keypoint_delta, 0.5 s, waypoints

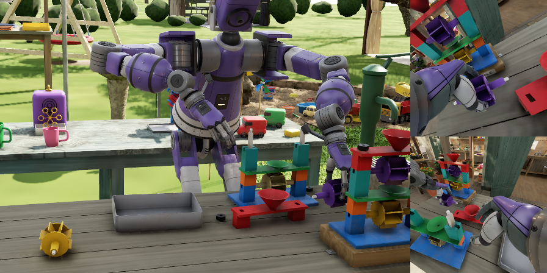R 80 454 1688, 47 87 18, 36 0 -93, 44, tips 15 17 124, 24 76 125, 7 77 125, -10 40 66. L 400 571 1602, -7 100 -2, -40 -1 91, 56, tips 15 -11 124, 23 -86 125, 7 -80 125, -10 -42 56. Base. Camera 665, 1 25 97, 100 -4 0

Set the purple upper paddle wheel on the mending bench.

R500500500501500496498500505t500500500i500499500m500501500r500500500 L509531493506500485494499512t501481498i499513499m500508499r500500501 B500500500
